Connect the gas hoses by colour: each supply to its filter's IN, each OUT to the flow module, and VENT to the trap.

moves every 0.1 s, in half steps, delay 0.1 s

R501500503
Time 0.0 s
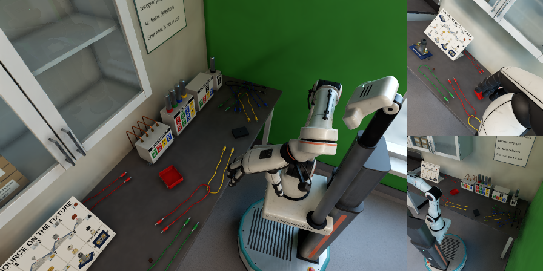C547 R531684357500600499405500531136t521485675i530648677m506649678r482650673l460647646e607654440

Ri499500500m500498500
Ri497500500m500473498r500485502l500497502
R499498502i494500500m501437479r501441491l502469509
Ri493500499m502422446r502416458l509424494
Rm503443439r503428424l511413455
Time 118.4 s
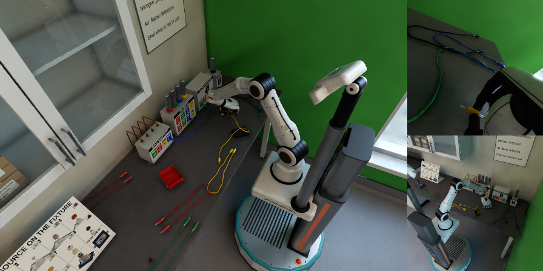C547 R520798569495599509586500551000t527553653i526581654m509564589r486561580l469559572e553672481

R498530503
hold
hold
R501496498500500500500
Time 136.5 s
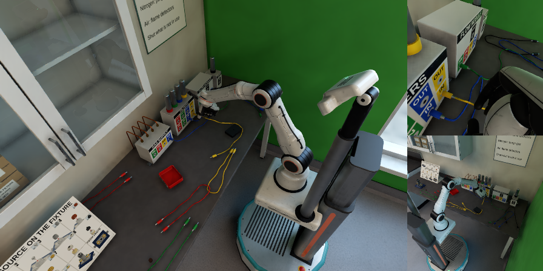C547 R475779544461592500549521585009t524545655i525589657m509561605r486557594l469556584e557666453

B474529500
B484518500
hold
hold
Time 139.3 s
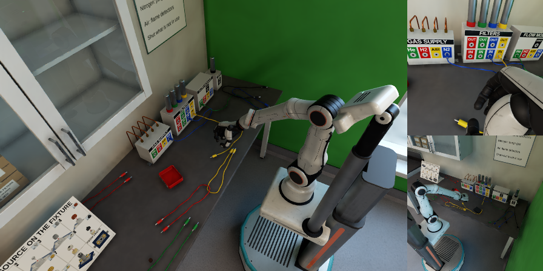C547 R502772481466590474449505586009t524545655i525589657m509561605r486557594l469556584e597650409

R500550504507496499500
R498550503504498500500
R501550503504498500500
R502550501504498500500
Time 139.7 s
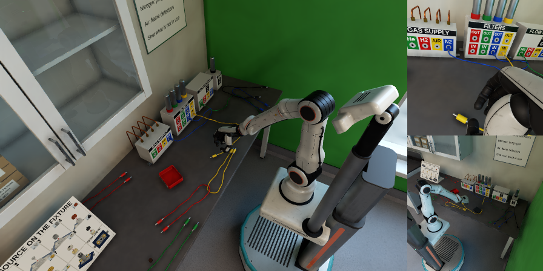C547 R502785482467591477446502584009t524545655i525589657m509561605r486557594l469556584e589651419

R502548501503500502500
R501530503
hold
R500498500
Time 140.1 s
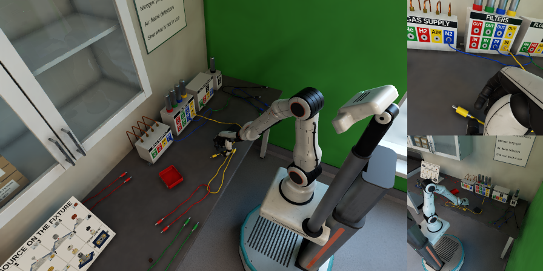C547 R502792482466591478446500584009t524545655i525589657m509561605r486557594l469556584e584652424

hold
hold
R487504499502500497500
R469512498505502496500
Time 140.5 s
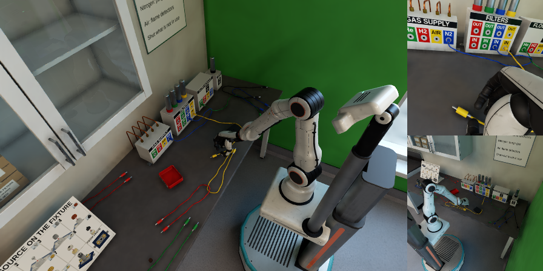C547 R501793482467592479446500584009t524545655i525589657m509561605r486557594l469556584e584652425

R464522495
R472532496502502497500
R485534498
R496532500
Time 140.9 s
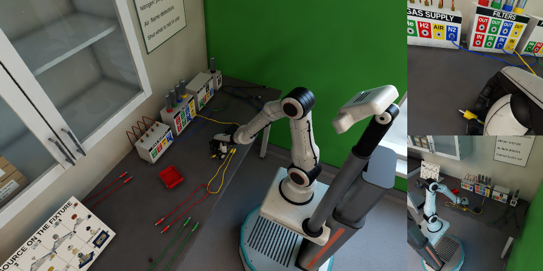C547 R494799481469593480447500585009t524545655i525589657m509561605r486557594l469556584e576655429

R502520501
R502506501
hold
hold
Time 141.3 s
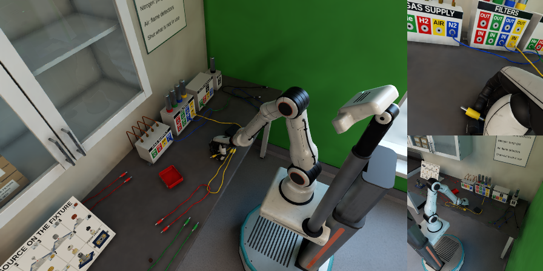C547 R494802482469593481447500585008t525545655i525588656m509561605r486557594l469556584e574656431

Rt500504500i501496500
R501502498i501495500
Rt500504500
Rt499503500i500495500
Ri500495500
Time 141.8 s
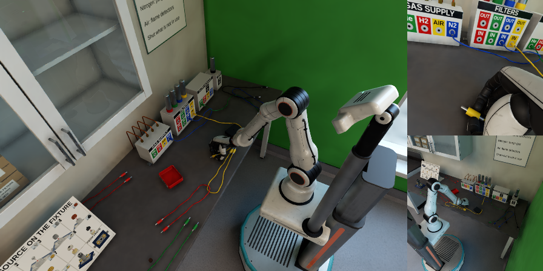C547 R494802482469593481447500585003t525549654i526584656m509561606r486557594l469556584e574656431

Rt500499500i500499500
Rt501508496i502491495m500501498r500500498l501500499
Rt503521489i504480487m500500496r500500496l501501496
Rt504529484i506473482m500500495r500500496
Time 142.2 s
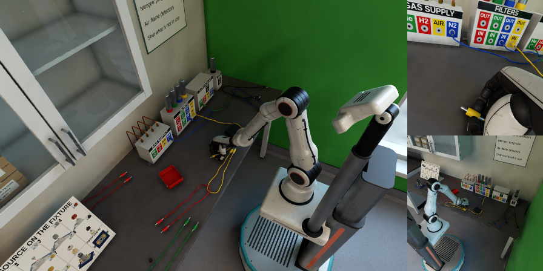C547 R494802482469593481447500585000t525550653i526581656m509562604r486557593l470556584e574656431

Rt503523488i504478486m500500495r500500496l501501496
Rt503520491i503480489m500500495r500500496l501501497
Rt503516493i503484492m500500496r500500496l501501497
Rt503513495i503486494m500500496r500501496l500501497
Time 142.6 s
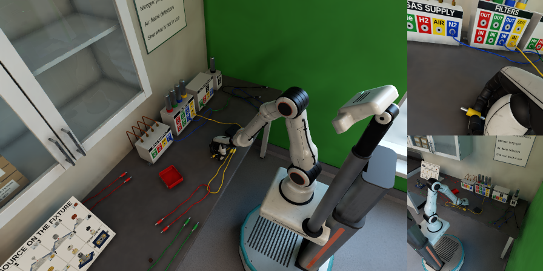C547 R494802482469593481447500585000t524552653i526580655m509562598r486557588l470557579e574656431

Ri503486493m500500496r500501496l500501497
Rm500500496r500501496l500501497
Rt502514494m500500496r500501496l500501497
Rm500501496r500501496l500501497
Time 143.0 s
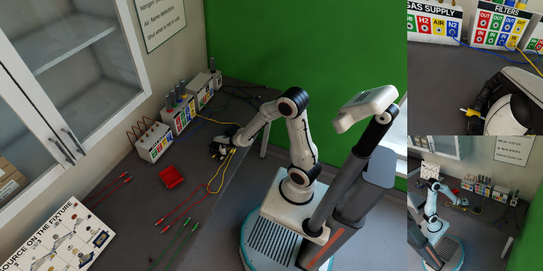C547 R494802482469593481447500585000t525551653i527580656m509562594r486558584l470558575e574656431

hold
Rt503517492i502483490m500502498r499502498
R502490501t504522489i504478486
R502464501t504525486i505475483r499502499
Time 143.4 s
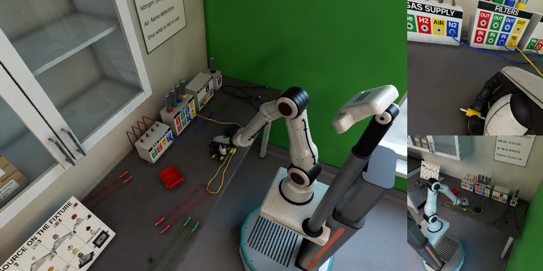C547 R494802482469593481447500585000t524552653i526580656m509563589r486559580l469559572e575656431

R502442501t504523488i505478486m500501499r500502499l500500499
R507438504500502500500t504519491i504481489r500502498
R511446509t504522489i504478487r500501499
R512448511500502500500t505525487i506476484
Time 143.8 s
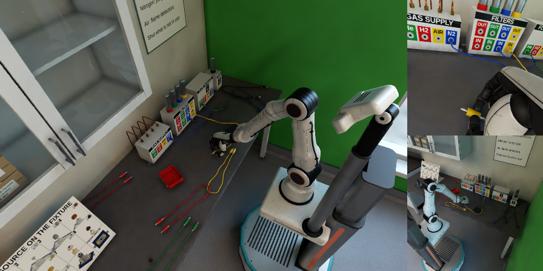C547 R495791482469593481448500585000t524552653i526580656m509565588r486562578l468560571e584652422

R514452515500504500500t505528484i506473481l501500501
R523456525500508500500t505525486i505475483
R531462531500510500500t505528484i506473481
R532462532502510501500t505525487i505475484
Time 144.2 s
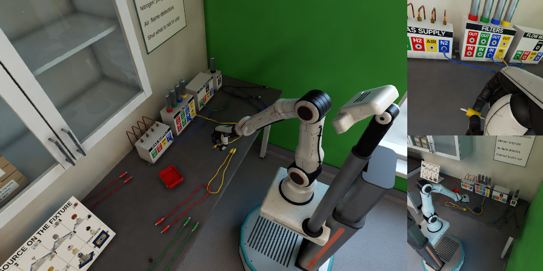C547 R499780487468593483452499588000t524552653i526580656m509565588r486561579l469560572e591650416

R533462535503510499500t504521490i504479487m500500499r499501499l500501499
R536460541501512498500t504518492i503481489
R541458546500512500500t503515493i502484491
R545454551500512500500t504518491i501481488m500500501l501499501
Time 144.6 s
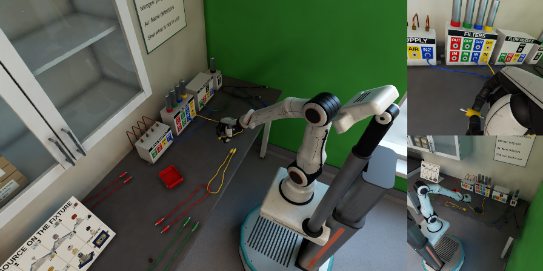C547 R507771496466593487459498591000t524552653i529580656m509565587r485562578l468561571e596650411

R551446561501514498500
R553440569503516499500t505520490i504480487
R553436574503516499500t505524487i501477484r500499500
R553436574501516498500t506527485i502474482
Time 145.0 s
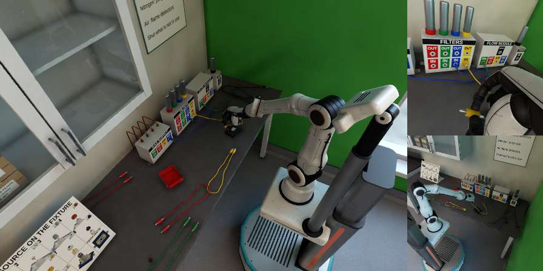C547 R518759510464593492470497595000t524552653i527580656m509565588r485562578l468560572e598650407

R550436574501514498500t506530483i506472480m500499500
R546430577504514498500t506531482i506471479
R538424575504514498500
R524416567503516499500
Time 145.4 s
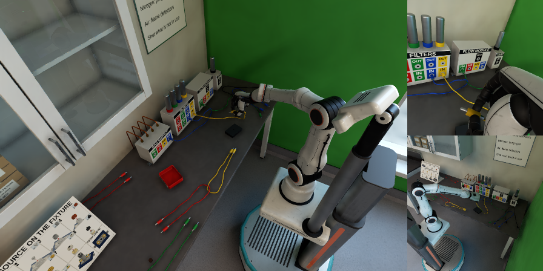C547 R528744527464593497480496598000t524552653i526580656m509564588r485561579l468560572e598650408

R510408559503516499500
R493402549503516499500
R477398537502516497500
R461400524502516497500
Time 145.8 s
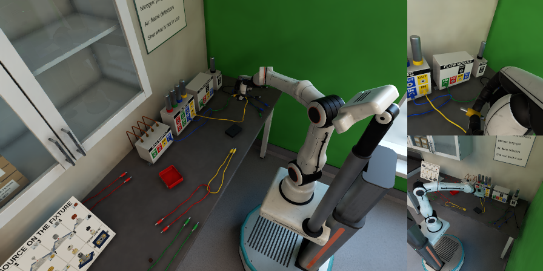C547 R529723539464593502493495600000t524552653i526580656m509564588r485561579l468560572e597650411

R449400513503516499500
R439404502503516499500
R431414493503518499500
R425444474503520499500
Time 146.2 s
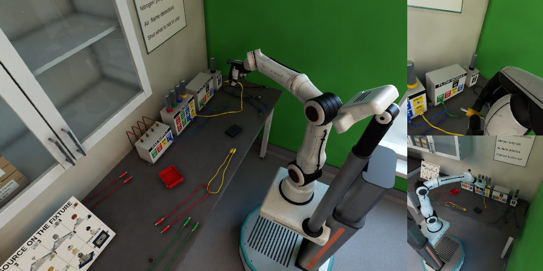C547 R519704542465593507504494600000t524552653i526580656m509564588r485561579l468560572e595650414

R422486447503518499500
R425526430503516499500
R427544422503516499500
R433548423503516499500
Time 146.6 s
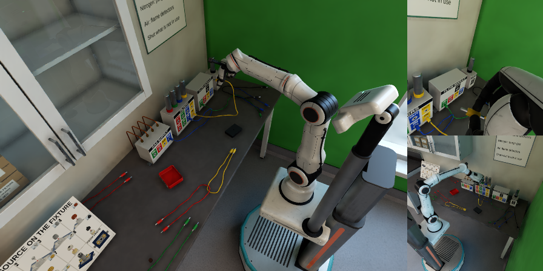C547 R501701530467593514520492598000t524552653i526580656m509564588r485561579l468560572e592650414

R433550423501516498500
R433552423500516500500
R433554423500516500500
R437552425498516499500
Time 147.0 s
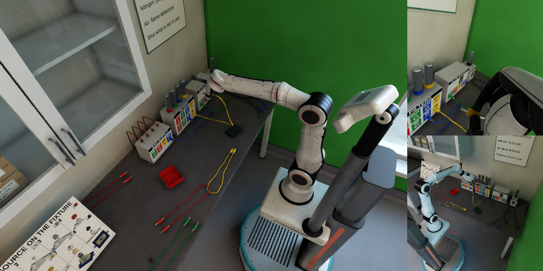C547 R488711515469593520531490595000t524552653i526580656m509564588r485561579l468560572e588650414

R433550423498516499500
R435552424498514499500
R436556427498514499500
R439564438498512499500
